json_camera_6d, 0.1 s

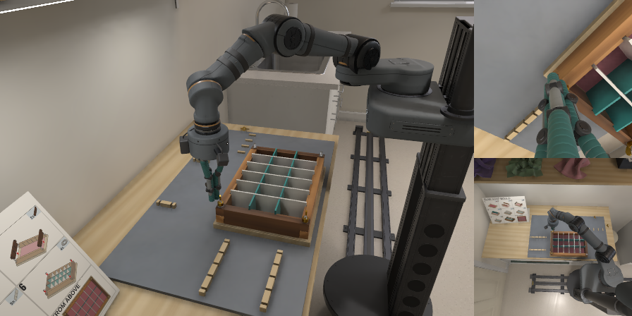R -65 102 958, 3 86 50, 38 -47 79, 2. Base. Camera 671, -3 -86 -50
{"arm": {"position": [-0.065, 0.102, 0.958], "rotation": [-0.924, -0.166, 0.344, 0.381, -0.474, 0.794], "gripper": 0.002}, "base": [0.000, 0.000, 0.000]}

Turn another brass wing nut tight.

{"arm": {"position": [-0.042, 0.097, 0.965], "rotation": [-0.966, -0.105, 0.238, 0.258, -0.499, 0.827], "gripper": 0.000}, "base": [0.000, 0.000, 0.000]}
